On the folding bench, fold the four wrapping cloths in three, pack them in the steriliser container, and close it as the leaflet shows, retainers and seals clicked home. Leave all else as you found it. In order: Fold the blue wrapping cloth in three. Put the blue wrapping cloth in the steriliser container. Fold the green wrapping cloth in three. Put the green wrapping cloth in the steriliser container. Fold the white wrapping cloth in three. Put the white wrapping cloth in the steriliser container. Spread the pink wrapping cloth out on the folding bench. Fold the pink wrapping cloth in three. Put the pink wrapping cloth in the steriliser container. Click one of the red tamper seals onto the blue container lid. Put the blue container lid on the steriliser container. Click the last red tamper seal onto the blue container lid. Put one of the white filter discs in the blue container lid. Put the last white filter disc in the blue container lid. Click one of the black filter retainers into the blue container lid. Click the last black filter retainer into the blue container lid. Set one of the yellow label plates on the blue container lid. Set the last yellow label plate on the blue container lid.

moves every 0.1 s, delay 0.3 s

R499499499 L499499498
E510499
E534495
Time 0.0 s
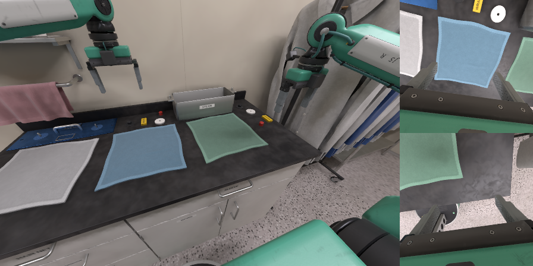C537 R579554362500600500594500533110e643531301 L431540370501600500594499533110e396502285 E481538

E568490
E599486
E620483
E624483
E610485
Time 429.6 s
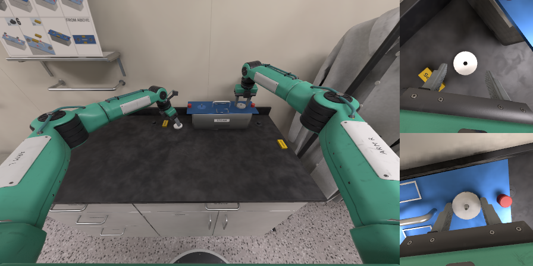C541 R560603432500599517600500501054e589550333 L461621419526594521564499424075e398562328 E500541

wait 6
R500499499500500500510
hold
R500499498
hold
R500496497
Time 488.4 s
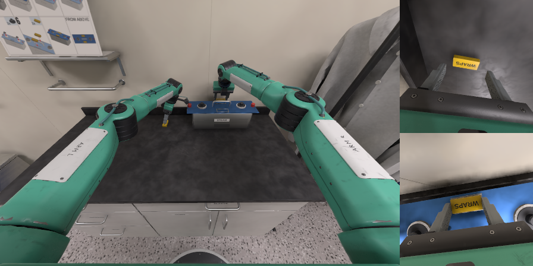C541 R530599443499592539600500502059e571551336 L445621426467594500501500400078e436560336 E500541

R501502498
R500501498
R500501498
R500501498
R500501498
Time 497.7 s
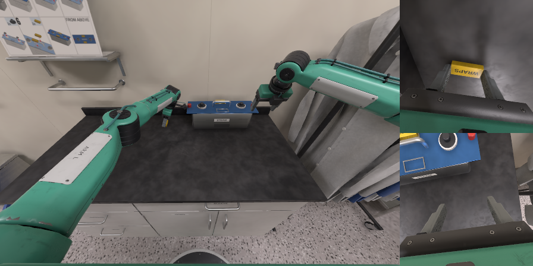C541 R568579385499592539600500502080e637543301 L441629427466594500500500400059e437566336 E500541

L499487497
L499483497
L499483496500501500500
L502477495500504500500
L505469494500507500500
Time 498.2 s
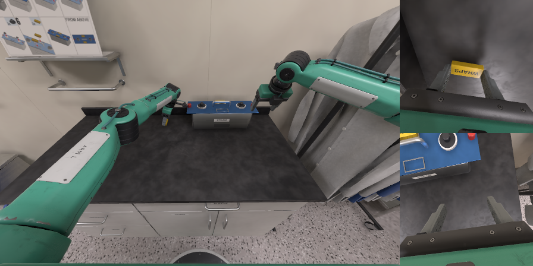C541 R568579385499592539600500502080e637543301 L441625426465594500501500400059e435563337 E500541

L506466493500509499500
L506466493500509499500e490479500
L506466493500509500500
L508467494500510500500
L514474494499511500500
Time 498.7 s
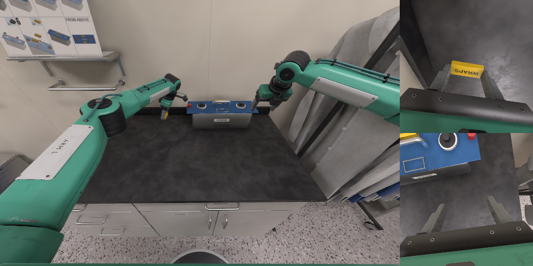C541 R569579385499592539600500502080e638543301 L444610424466594504488500401059e426553336 E500541

L520482494499513500500
L524486494500514500500
L523485495500514500500
L523485495500514500500
L523486494500513499500
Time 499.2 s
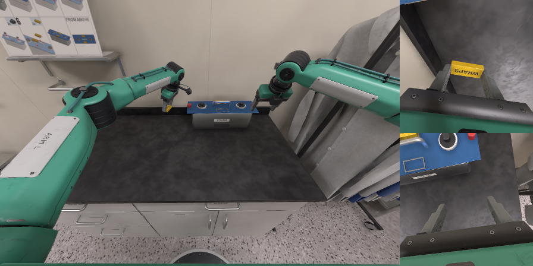C541 R568579385499592539600500502080e637543301 L453598422468594512466500406059e423546335 E500541

L524486494500513499500e509491500
L524485495500514500500
L524485495500514500500
L524486494500514500500
L524491496500514500500
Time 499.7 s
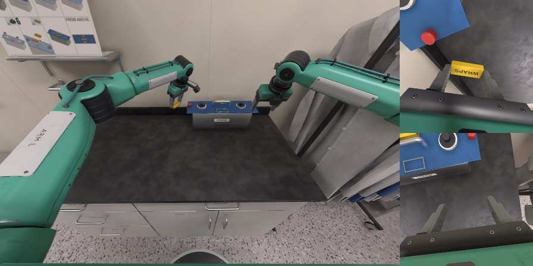C541 R568579385499592539600500502080e637543301 L466590420472594519443500418059e426541335 E500541

L525496497500514500500
L526499498500513499500
L528498498500514499500
L527498497500514500500
L526498497500514500500e516500500
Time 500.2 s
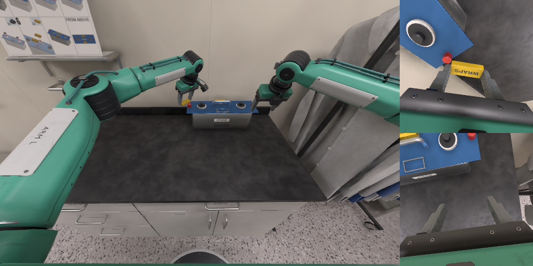C541 R568579385499592539600500502080e637543302 L481586419478594526424500435059e431540335 E500541

L526498498500513500500e517500499
L526497498500513500500e518501499
L527498497500514500500
L528498497501514500500
L531501499501514499500
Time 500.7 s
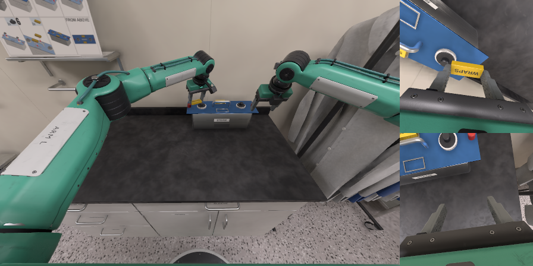C541 R568579385499592539600500502080e637543302 L496586418485594531410500457059e438539335 E500541

L533503501500513499500
L535504501500513500500
L536505500500513500500
L535505500500512500500
L533505501501511500500
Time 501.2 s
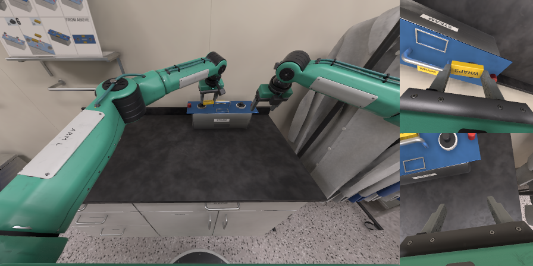C541 R568579385499592539600500502080e637543302 L513587419494594533402500481059e451542335 E500541

L523508500501508500500
L512512499
L506514499
L505514499
L503508498
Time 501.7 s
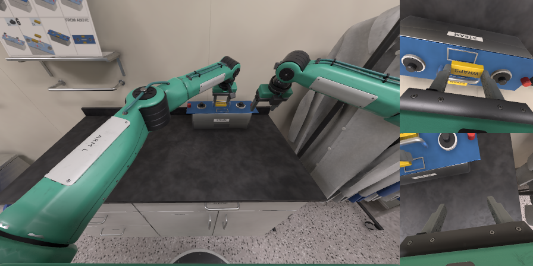C541 R568579385499592539600500502080e637543302 L528592420499594534400500498059e466547332 E500541

hold
hold
hold
hold
hold
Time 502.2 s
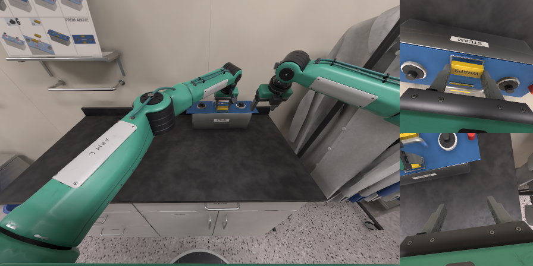C541 R568579385499592539600500502080e637543302 L530596420499594534400500497059e468549331 E500541

L498499499
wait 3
L499499498
L500501498
L501502498
L500502498
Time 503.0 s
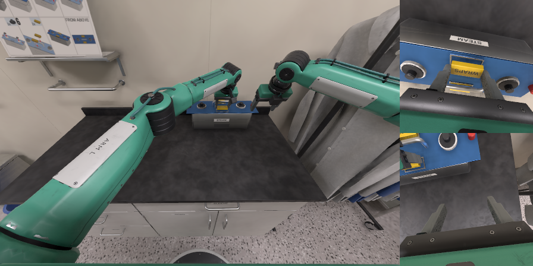C541 R568579385499592539600500502080e637543302 L530596421499594534400500497059e469549331 E500541

L498502498
L497502498
L498502498
L499502498
hold
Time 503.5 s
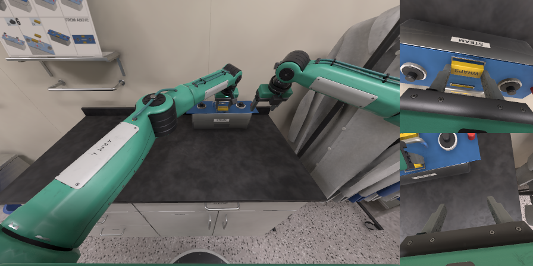C541 R568579385499592539600500502080e637543302 L530598421499594534400500497059e469550331 E500541

L498501498
L498501498
L498501498
L498501497
L498501497
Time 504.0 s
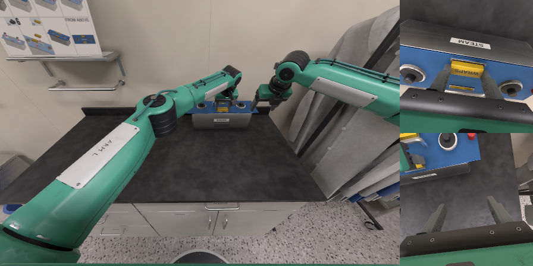C541 R568579385499592539600500502080e637543302 L530599421499594534400500497059e470551331 E500541

L498501498
L499502498
L499499498
hold
hold
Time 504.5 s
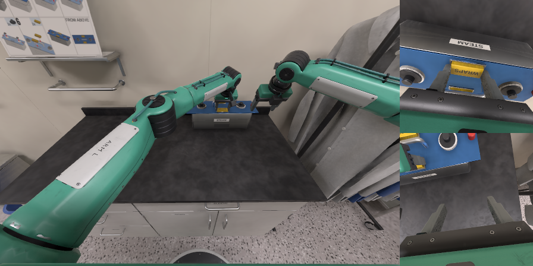C541 R568579385499592539600500502080e637543302 L530600421499594534400500497059e469551331 E500541

hold
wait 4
L498499498500500500513
hold
hold
hold
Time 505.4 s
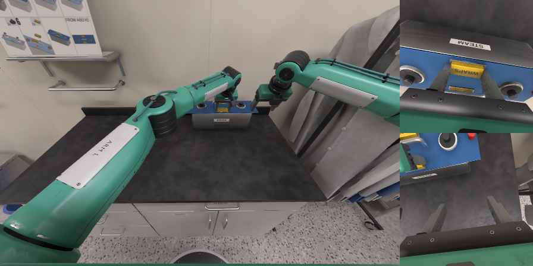C541 R568579385499592539600500502080e637543302 L530600421499594534400500497059e470551331 E500541

L498497497
L499490497
L498483497
L499481496
L498479496500500500506
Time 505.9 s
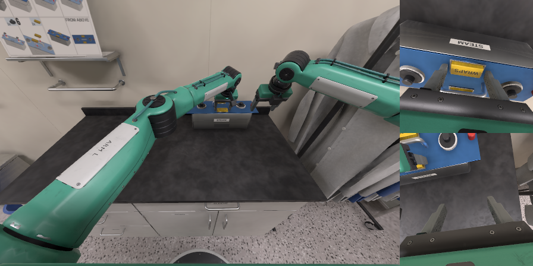C541 R568579385499592539600500502080e637543302 L530598421499594534400500497072e470551331 E500541

L496475495
L494470493500500500507
L493467492
L494471493
L496483496
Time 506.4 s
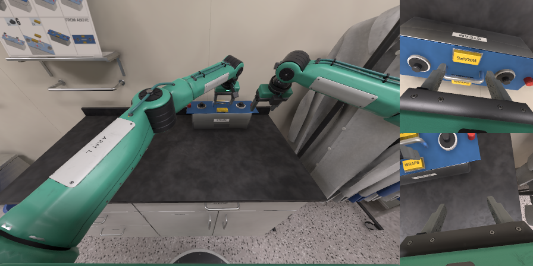C541 R568579385499592539600500502080e637543302 L530586419499594534400500497085e468544331 E500541

hold
hold
hold
L483499491500495500500e478497505
L468498483500491499500
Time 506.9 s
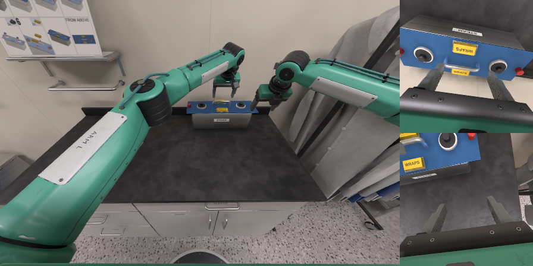C541 R568579385499592539600500502080e637543302 L528578418499594534400500498085e466541331 E500541

L460497481500490499500
L461498481500490500500
L463499481500489500500
L463499481500489500500e462496501
L463498481499490500500
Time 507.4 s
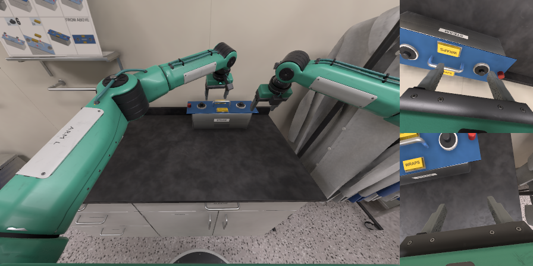C541 R568579385499592539600500502080e637543302 L515578411495594534401500484085e445538335 E500541

L462497481499490500500
L462498481500490500500
L462498481500490500500
L463498482499490500500e469497494
L463498482499489500500
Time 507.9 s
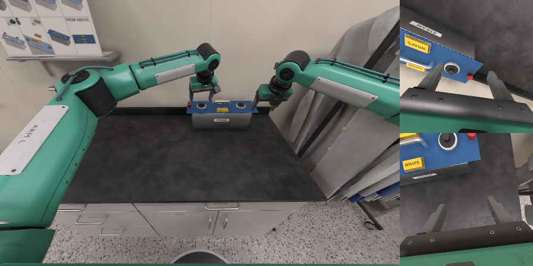C541 R568579385499592539600500502080e637543302 L495577401488594533406500465085e424536334 E500541

L462498481500489500500
L462499481500490500500
L463498481499490500500
L466498482499490500500
L479498489
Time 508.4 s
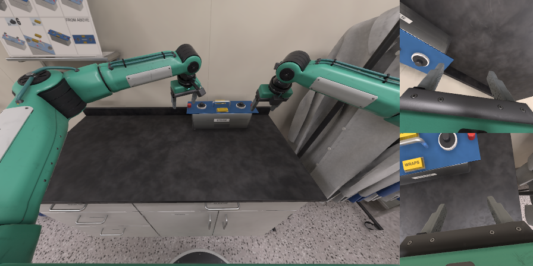C541 R568579385499592539600500502080e637543302 L476577392482594530415501448085e405536329 E500541

L492499496500498500500
hold
hold
hold
hold
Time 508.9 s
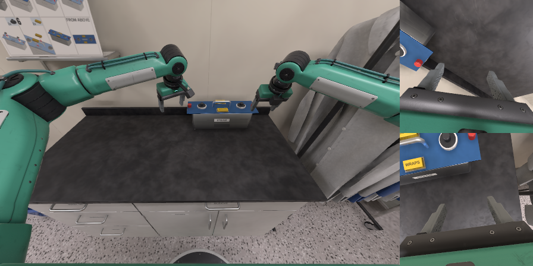C541 R569579385499592539600500502080e637543302 L467577387480594528420500440085e398536326 E500541

hold
L500499499
hold
hold
hold
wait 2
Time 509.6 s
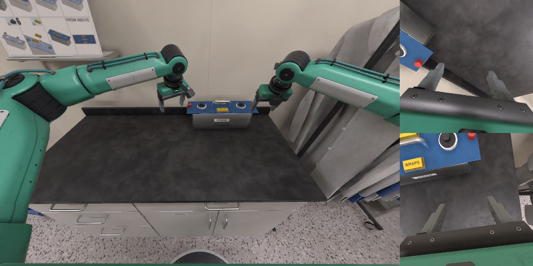C541 R568579385499592539600500502080e637543302 L467577387480594528420500440085e398536326 E500541

hold
hold
hold
hold
hold
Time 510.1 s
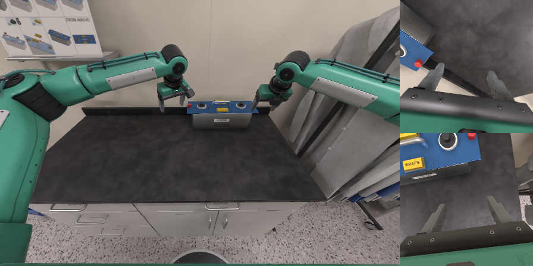C541 R569579385499592539600500502080e637543302 L467577387480594528420500440085e398536326 E500541

hold
hold
hold
hold
hold
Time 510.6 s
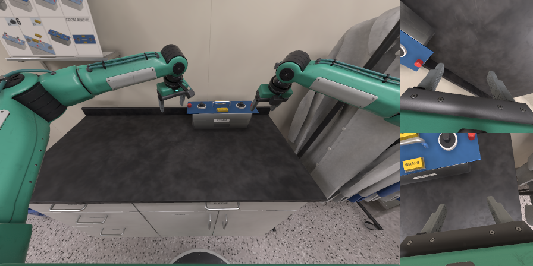C541 R569579385499592539600500502080e637543302 L467577387480594528420500440085e398536326 E500541

done
